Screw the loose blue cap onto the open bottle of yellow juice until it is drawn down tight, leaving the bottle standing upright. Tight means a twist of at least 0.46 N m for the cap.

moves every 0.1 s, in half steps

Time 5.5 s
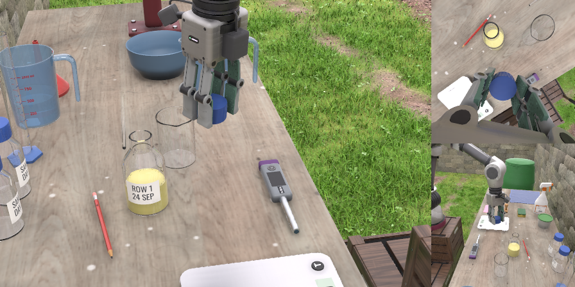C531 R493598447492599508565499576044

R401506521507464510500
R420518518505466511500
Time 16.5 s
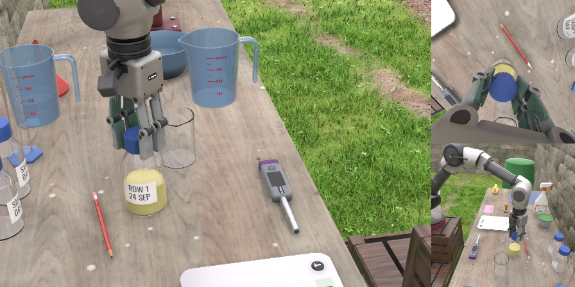C531 R466616453500600500422499562044

R501534502500538500500
R501534502500526500500
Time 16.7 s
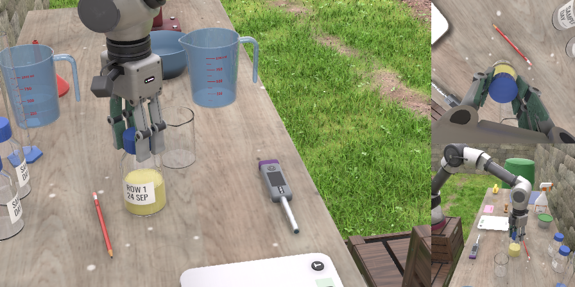C531 R466617453499600501429499570044

R504534503499520498500
R504536503499520498500
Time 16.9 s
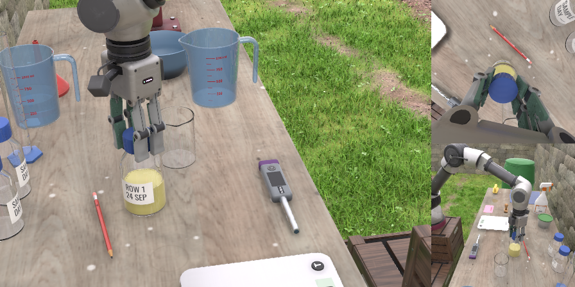C531 R466617453499600500433500574043

R504538503500520500500
R503538501500524500500
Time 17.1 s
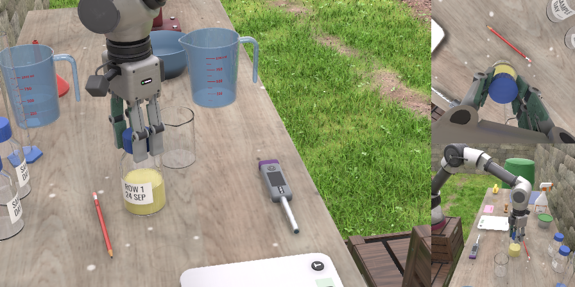C531 R466617453499600500438499578044

R503538501499536498500
R503538501499544498500
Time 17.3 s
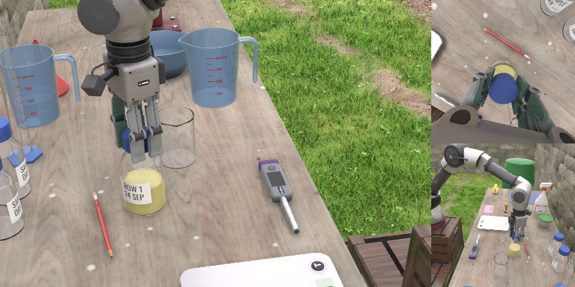C531 R466618453499600501449499586044

R504538503499538498500
R505538502497526499500
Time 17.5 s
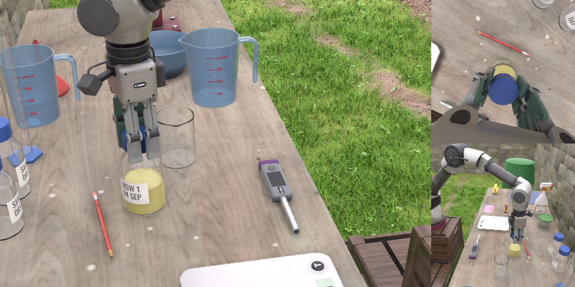C531 R466618453499600501458499591044

R505538502499520498500
R504538500499520498500
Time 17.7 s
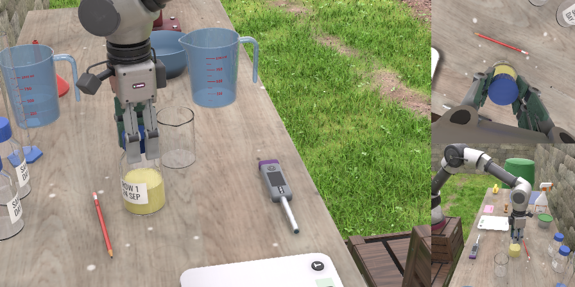C531 R466618453499600501463499593044

R504538500499520498500
R504540500499524498500
